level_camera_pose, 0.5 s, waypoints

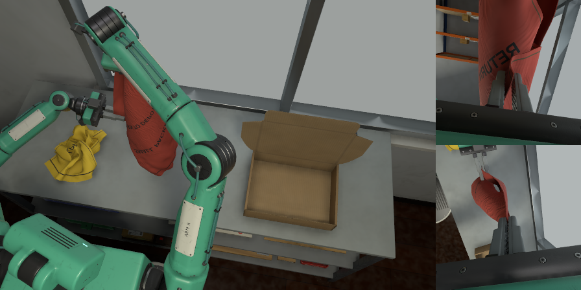R -259 817 666, -6 96 29, 18 -27 95, 3. L -335 1117 684, 97 20 -16, 17 0 99, 11. Base. Camera 1457, 0 89 45, 100 0 0
R435704416494596529518473595003 L416779421597520484517500599011 B500500500

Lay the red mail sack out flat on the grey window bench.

R435704416494596529518473595006 L416779421597520484517500599005
